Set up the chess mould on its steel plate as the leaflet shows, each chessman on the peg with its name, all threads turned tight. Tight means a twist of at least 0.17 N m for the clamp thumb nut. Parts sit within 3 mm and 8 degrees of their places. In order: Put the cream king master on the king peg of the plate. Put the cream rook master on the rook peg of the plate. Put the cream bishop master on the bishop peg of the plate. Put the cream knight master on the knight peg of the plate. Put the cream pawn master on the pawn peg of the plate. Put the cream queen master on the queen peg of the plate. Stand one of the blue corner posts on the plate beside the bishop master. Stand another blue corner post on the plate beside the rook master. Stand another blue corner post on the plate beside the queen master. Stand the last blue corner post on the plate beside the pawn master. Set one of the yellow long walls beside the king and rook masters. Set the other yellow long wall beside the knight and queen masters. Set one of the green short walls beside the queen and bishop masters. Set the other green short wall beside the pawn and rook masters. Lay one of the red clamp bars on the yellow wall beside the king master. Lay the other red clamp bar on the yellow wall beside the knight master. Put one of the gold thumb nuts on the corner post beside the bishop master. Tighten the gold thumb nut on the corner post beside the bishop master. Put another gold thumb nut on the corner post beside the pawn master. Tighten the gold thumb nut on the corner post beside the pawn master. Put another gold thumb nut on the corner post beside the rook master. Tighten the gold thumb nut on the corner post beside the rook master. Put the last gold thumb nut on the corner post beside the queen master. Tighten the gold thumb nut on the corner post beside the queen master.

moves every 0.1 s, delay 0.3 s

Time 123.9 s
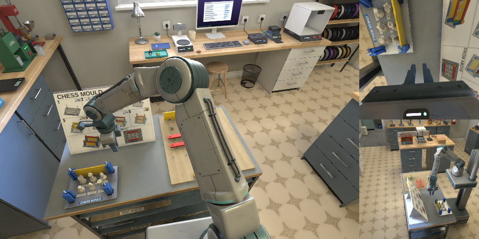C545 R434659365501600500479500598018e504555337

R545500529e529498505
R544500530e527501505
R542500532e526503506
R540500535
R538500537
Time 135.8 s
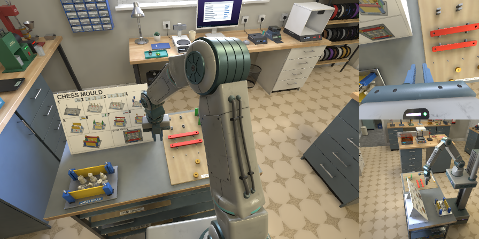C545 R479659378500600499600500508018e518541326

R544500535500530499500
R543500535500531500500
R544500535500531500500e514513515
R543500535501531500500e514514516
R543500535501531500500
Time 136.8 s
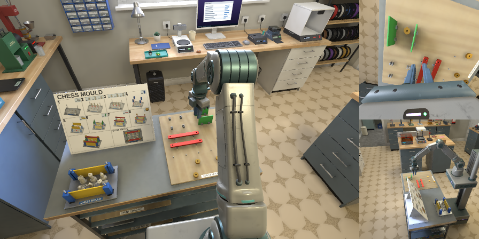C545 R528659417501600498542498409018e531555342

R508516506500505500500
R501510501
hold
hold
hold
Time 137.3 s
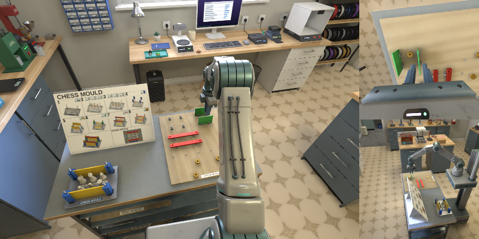C545 R538664425500600498520498402018e534563348

hold
R498511499
R497520499501499500500
R498522499
R500516500
R500509500
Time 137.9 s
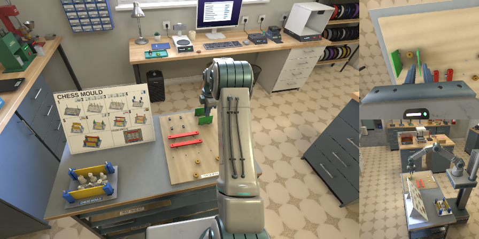C545 R537669424500600499521499402018e534565350

R500503500
hold
hold
R500500500500500500482
hold
hold
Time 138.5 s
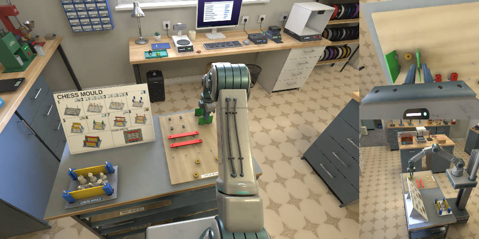C545 R537673424500600500521500402018e534567351

hold
R500495500
R500486500
R497478497500499500500
R490472491500496500500
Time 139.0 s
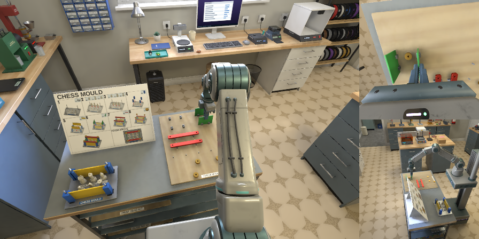C545 R537673424500600499521499402003e534567351

R478475483500491500500
R466483474500486500500
R459490468499483500500
R457492466499483500500
R457492466500483500500e488479479
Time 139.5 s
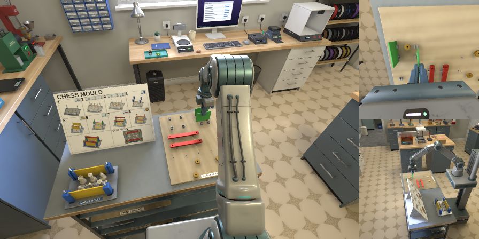C545 R531662419500600500530500405003e531558345

R456492466500482500500e489481479
R457491466499482500500
R457492466499483500500
R457492466499483500500
R457492466500483500500
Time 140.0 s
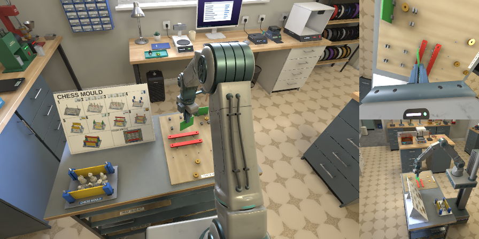C545 R507657401501600500559500419003e524546334

R457492467500483500500
R457492467500482500500
R457492466499482500500
R457491466499483500500
R457492466499483500500
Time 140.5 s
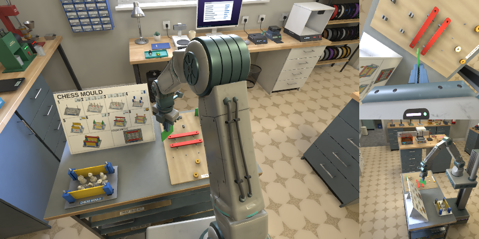C545 R482652382501600500584499445003e515538322

R457492466500482500500
R457492466500482501500
R457491467500483501500
R457492467499483500500
R457492466499483500500e487502495
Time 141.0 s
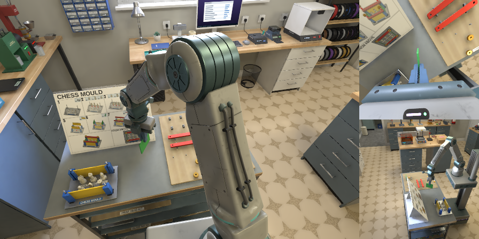C545 R461648365501600500596499472003e509536315

R457492466500482500500e487502496
R458492467500482500500
R462497469500484500500
R468505475500488501500
R480512484500492501500
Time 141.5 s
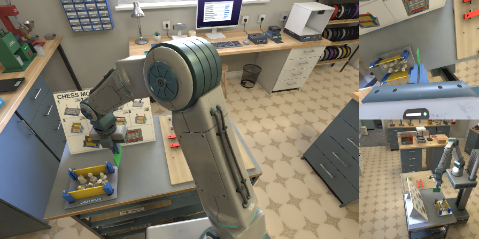C545 R438644347501600500600499505003e502536311

R491516494
R498513499
R501506500
R501500500500500500500
hold
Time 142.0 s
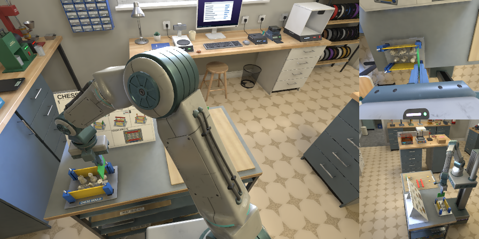C545 R426649338501600500598500521003e493540312

R500500500
R500504500
R500512499
R501515498
R501514498
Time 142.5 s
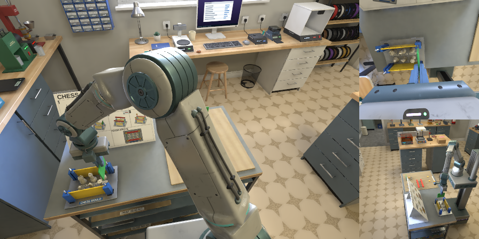C545 R426650338501600500598500521003e493540312

R501511499
R501508500
R500505500
R500502500
hold
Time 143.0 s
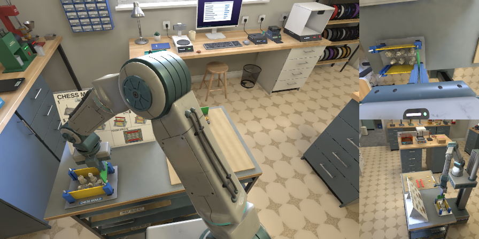C545 R427657337501600500598499521003e491543314

hold
R500507500
R500516500
R501522500
R500522500
R501521500
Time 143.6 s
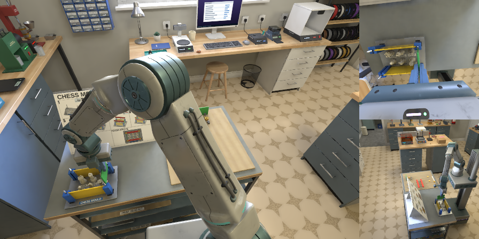C545 R426658337500600500598500521003e490543314

R501518500
R500514500
R500509500
hold
hold
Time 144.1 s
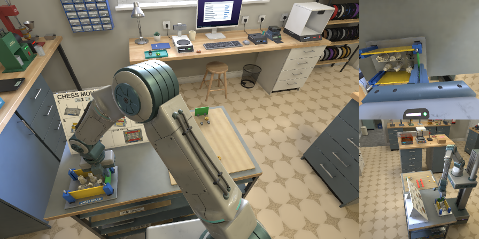C545 R427670337500600500598500521003e485548317

hold
hold
R501500500500500500510
R501500500500500500509
hold
hold
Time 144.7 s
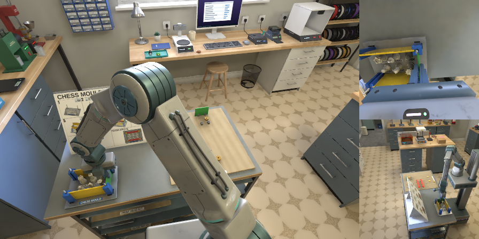C545 R426672337500600500598500521003e484549318

R500498500
R500488500
R502477502500501500500
R514475513500506500500
R527481526500511500506
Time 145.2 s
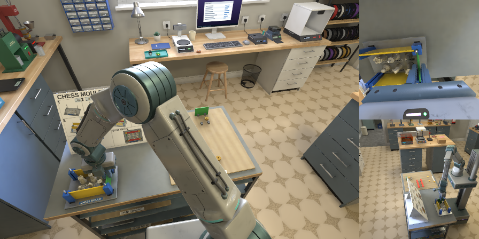C545 R427671337501600500598499521012e484549317

R536490536499515500500
R539496539499516500500
R540499539500517499500e522498512
R539499538500517500500
R539499539500516500500
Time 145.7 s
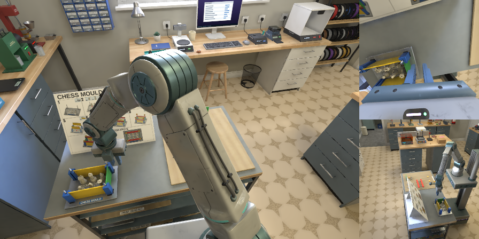C545 R438662349500600499600500503018e494543317

R540499539500516500500
R539499539500517500500
R539499539501517500500
R539499539501517499500
R540499539500516499500
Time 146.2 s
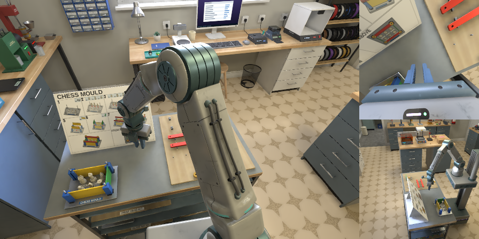C545 R462661372500600499595499470018e506543325

R539499539500516500500
R540499539500516500500
R540499538500517500500
R539499539501517500500
R539499539501517500500
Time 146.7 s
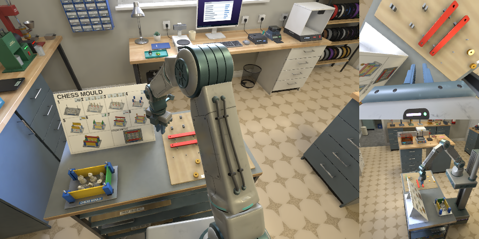C545 R481660391501600499583499445018e512545330

R539499539500516500500
R539499538500516500500
R540499539500516500500e516520520
R539499539500517500500e516523520
R539500539501517499500e515526520
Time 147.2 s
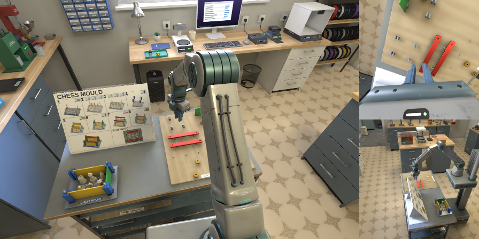C545 R504660414500600499560499420018e521555341

R539500538501516499500e514529520
R538499538501516500500
R536502535500515500500
R530507530500513500500
R518512518501508500500
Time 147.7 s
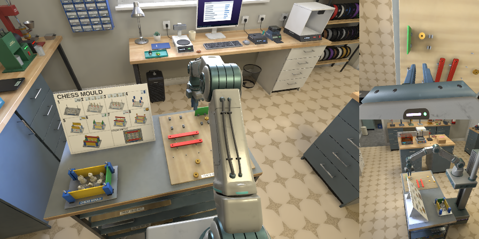C545 R525659434501600499532499405018e529570353

R507514507
R501509501
hold
hold
R500500500
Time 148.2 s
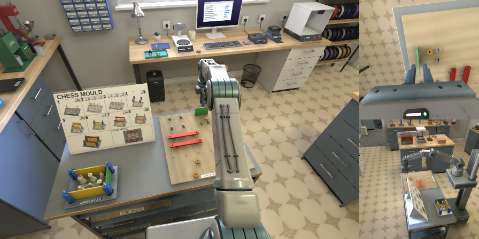C545 R534665443500600499520499402018e533582358

R500502500
R500510500
R500519500500499500500
R500521501
R500516501
R500508500
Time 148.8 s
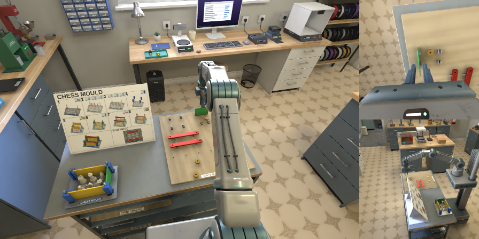C545 R534669443500600499521499402018e533584359

hold
hold
R500500500500500500482
hold
hold
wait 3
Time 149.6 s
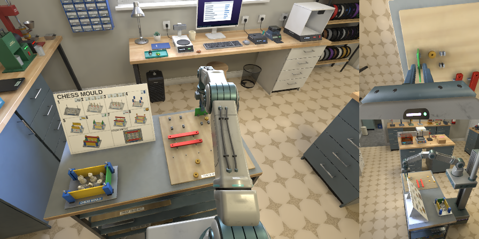C545 R534673443500600499521499402018e533586360

R500498500
R500490500
R499481499
R492475493500498500500
R483474486500495500500
R470480476500490500500
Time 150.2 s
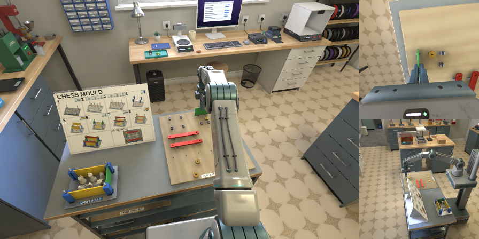C545 R534671443500600499521499402003e533584359

R461488469500487500500
R457493465499486500500
R456493465499486500500
R456493465499486500500
R456493465500487500500
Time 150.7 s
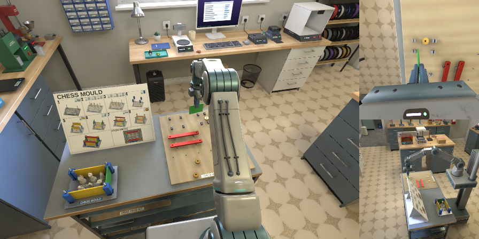C545 R520661432500600500536500407003e525566350

R456494465500487500500
R456494464499486500500e487481482
R456493465499486500500e488484483
R456493465500486500500
R456493465500486500500
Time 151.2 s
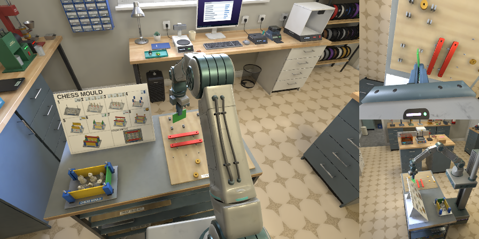C545 R496657413501600500558500419003e516553339

R456493465499486500500
R456494465499486500500
R456494465500486500500
R456493465500486501500
R456493465499486501500
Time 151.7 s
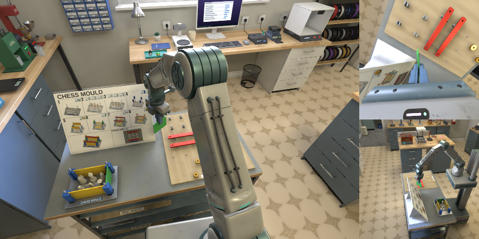C545 R474654396501600500576499435003e510547332

R457494465499486500500
R456494465500486500500
R456493465500486500500
R456493465500486500500
R457494465500487500500
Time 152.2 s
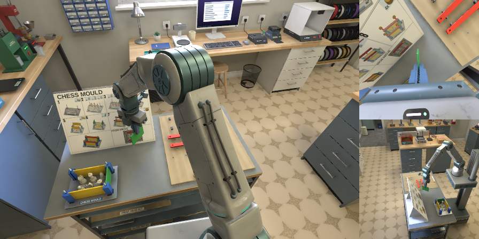C545 R448651375501600499591499460003e499544322

R456493465500487500500
R456493464500486500500e482506493
R456494465500486501500
R457494465499486501500
R456493465499486500500
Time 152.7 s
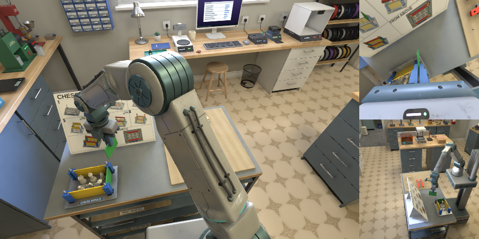C545 R427647359501600500598499481003e491545317

R456494465500486500500
R458495466500486500500
R465502470500488500500
R472509477500491501500
R484515488500495501500
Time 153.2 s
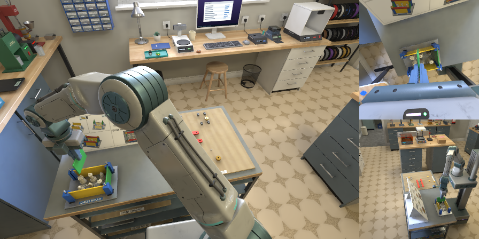C545 R401644338501600499599499510003e477552312

R495515497
R501510500
hold
hold
hold
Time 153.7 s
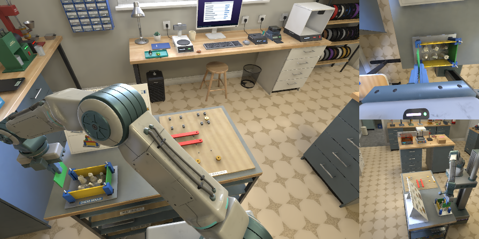C545 R391649330501600499598499522003e470557311

R500508501
R500515500501501500500
R500516500
R500512500
R500509500
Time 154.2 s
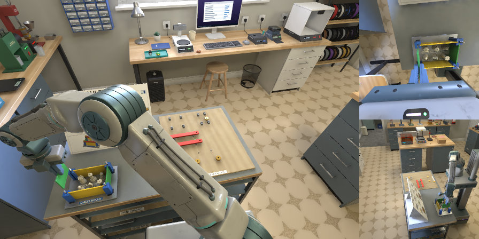C545 R391652330501600499598500521003e470558311

R500506500
R500503500
R501501500
hold
hold
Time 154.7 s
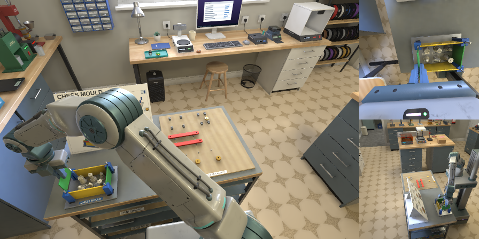C545 R391657330501600500598499521003e468560311

R500507500
R500516500
R500522500
R500523500
R500520500
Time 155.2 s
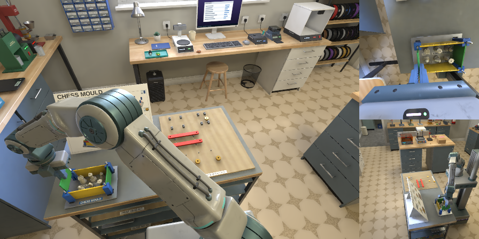C545 R391659330501600500598499521003e468560312

R501518499
R500513500
R501509500
hold
R500501500
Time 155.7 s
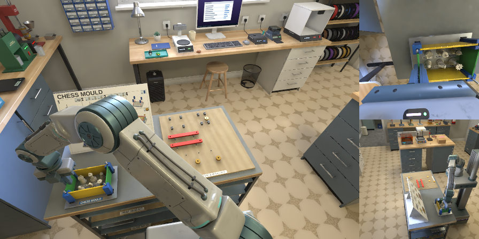C545 R391671330501600500598499521003e464566313

R500501500
hold
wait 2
R500500500500500500510
R500500500500500500509
hold
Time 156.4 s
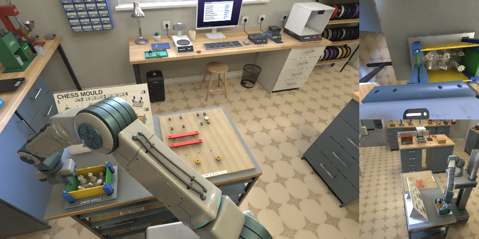C545 R391672330501600500598499521003e464566313

hold
R501498500
R501487500
R503475501500499500500e509488501
R514468507500495500500
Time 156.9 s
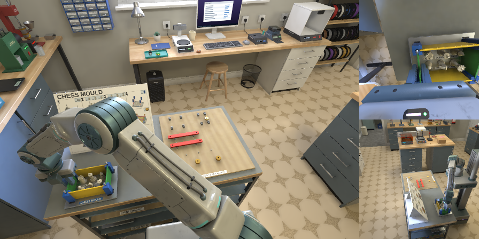C545 R391672330501600500598499521012e464566313

R528469514500490500520
R540480521500485500500
R547492523500482499500
R551500525499481499500
R551500525499481500500
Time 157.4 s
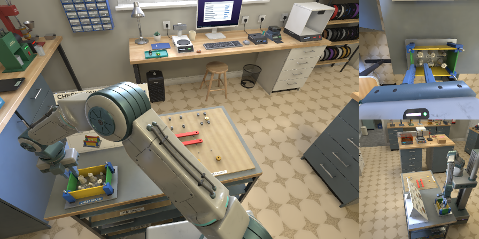C545 R402658335500600501594500534032e475555316

R551500525500481500500
R551500525500481499500
R551500525500481499500e537491514
R551500525500481500500
R551499525500481500500
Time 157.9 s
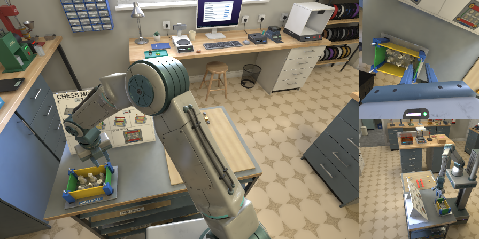C545 R429658349500600500576500565032e494546322

R550500524499480499500
R550500525499480499500
R551500526500481500500
R552500525500481500500
R551500524500481500500
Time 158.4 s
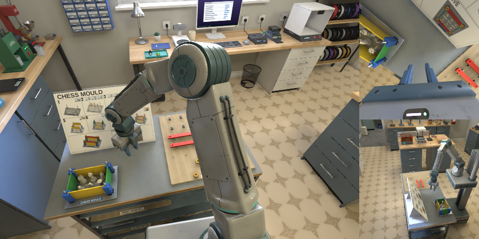C545 R453658360501600499551500586032e510543327

R550500525500481500500
R551500525500481500500
R551500525500481499500
R550501524500481499500e536507506
R548506524500481500500e535511508
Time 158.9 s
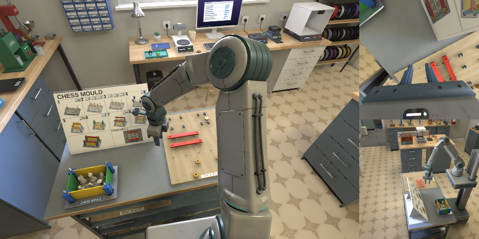C545 R481658374500600500518500598032e529542329

R545514522500483500500e530513510
R533525516500488500500
R520532510500493500500
R509530505500496500500
R503521501
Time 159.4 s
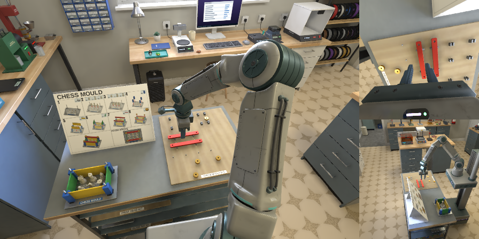C545 R506662386500600499485501599032e547547333

R500511499
hold
hold
hold
R500506500
